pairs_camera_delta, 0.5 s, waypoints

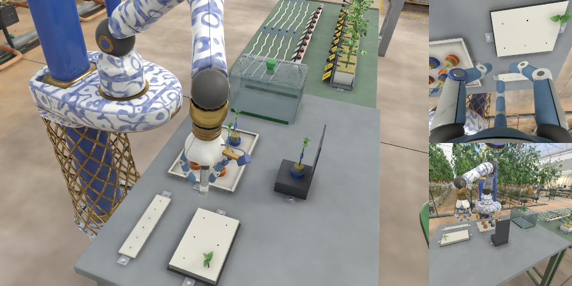R -28 90 799, -8 75 66, -84 31 -45, 36, tips 0 -26 147, 23 13 147, -22 13 147. Base. Camera 719, 3 -76 -65

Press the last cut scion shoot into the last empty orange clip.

position x=+17 y=+132 z=-86 rotation rx=-0.8 ry=+4.6 rz=+0.5 grip=+1 thumb thumb_x=+0 thumb_y=+0 thumb_z=+0 index index_x=+0 index_y=+0 index_z=+0 middle middle_x=+0 middle_y=+0 middle_z=+0 | base forward=+0 left=+0 turn_left=+0.0
